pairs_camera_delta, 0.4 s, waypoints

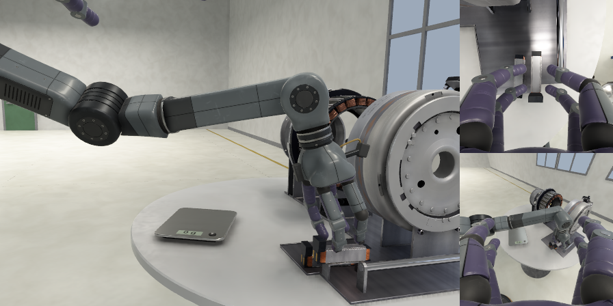R -113 -210 472, 42 17 89, 91 -3 -42, 151, tips 22 -87 176, 22 87 176, -22 87 176, -22 -87 176. L 205 150 692, 29 94 19, 17 15 -97, 37, tips 22 28 176, 22 -28 175, -22 -28 175, -22 28 175. Camera 336, 1 -99 -15

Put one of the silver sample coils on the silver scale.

R: position x=+0 y=+0 z=+0 rotation rx=+0.0 ry=-0.1 rz=+0.0 | L: position x=-1 y=+28 z=+5 rotation rx=-0.1 ry=-0.1 rz=+0.0 grip=+1 thumb thumb_x=+0 thumb_y=+0 thumb_z=+0 index index_x=+0 index_y=+0 index_z=+0 middle middle_x=+0 middle_y=+0 middle_z=+0 ring ring_x=+0 ring_y=+0 ring_z=+0
